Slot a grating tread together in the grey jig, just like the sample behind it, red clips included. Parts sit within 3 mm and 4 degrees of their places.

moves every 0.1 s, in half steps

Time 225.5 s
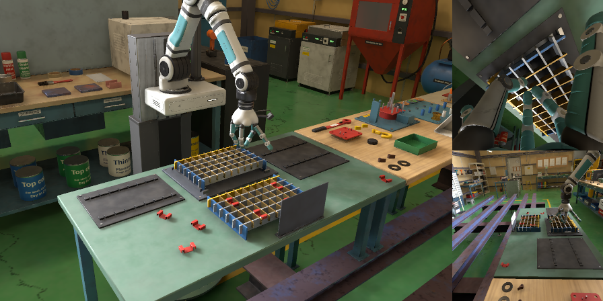C524 R522649608500600500422500438014t500485647i613463629m509512647r491512647l389464630e472512657

B507493500
B518483500
B528473500
B536465500
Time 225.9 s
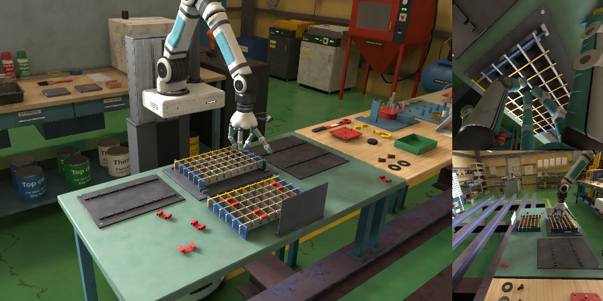C524 R520649596500600500422500438014t500485647i613463629m509512647r491512647l389464630e471512648

B539462500
B537464500
B532470500
B523478500
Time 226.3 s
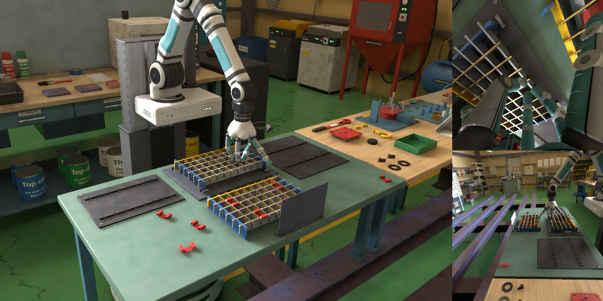C524 R517649574500600500422500438014t500485647i613463629m509512647r491512647l389464630e468512626

B511489500
hold
hold
hold
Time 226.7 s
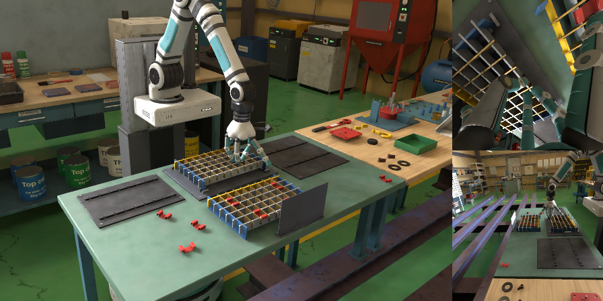C524 R517649573500600500422500438014t500485647i613463629m509512647r491512647l389464630e467512622

hold
hold
hold
hold
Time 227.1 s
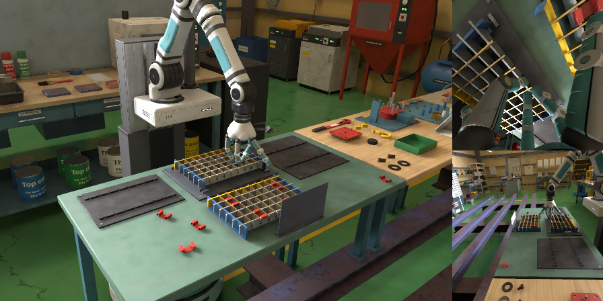C524 R517649572500600500422500438014t500485647i613463629m509512647r491512647l389464630e468512622

R494496490
R487496472t500496500m502503500r498503500
R478496445t500495500r497503500
R469496421500502500500m502503500
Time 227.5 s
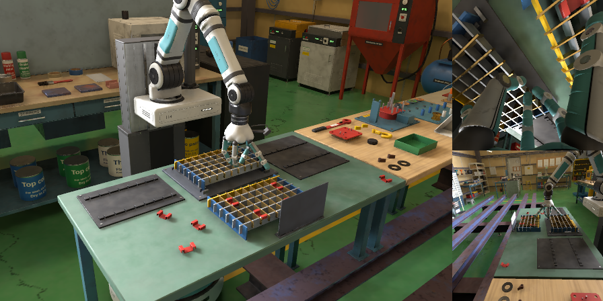C524 R514649563500600500422500438020t500481647i613463629m510514647r489515646l389464630e467513619

R464496407
R462498405500502500500m501501500
R462498403
R462498403498502500500
